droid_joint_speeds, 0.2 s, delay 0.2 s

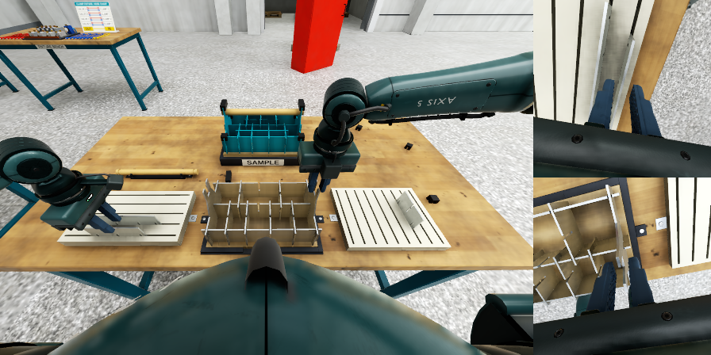R joints 111 37 -111 116 -79 75 -105, 391 -123 160, 1 0 -100, 1 -100 0, 17. L joints 74 89 -84 125 84 -82 -54, 327 380 98, 0 0 -100, -100 0 0, 20. Torso joints 441. Base. Head 0 48. Camera 108 0 507, 67 0 -74, 0 -100 0

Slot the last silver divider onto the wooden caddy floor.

[0.03, 0.55, -0.05, 0.13, -0.09, 0.15, -0.37, 0.82, 0.00, 0.01, 0.00, 0.00, 0.00, 0.01, -0.01, 0.81, -0.001, 0.000, 0.000, 0.00, 0.00, 0.00]
